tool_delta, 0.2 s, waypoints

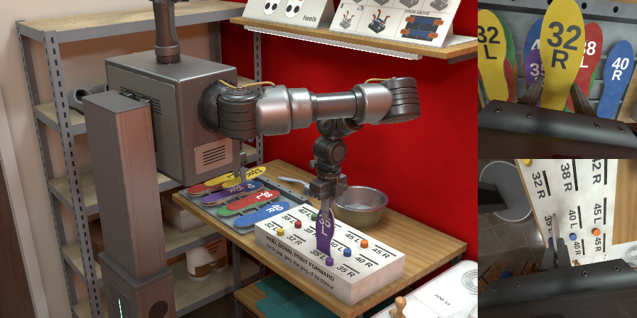R 235 774 1396, -1 100 0, 81 0 59, 4. L -26 885 1924, 16 99 3, 45 -5 -89, 54. Base. Camera 1722, -1 39 92, 100 4 0

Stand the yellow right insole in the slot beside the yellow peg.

R500500501500500500522 L503530485493515511490 B500500500
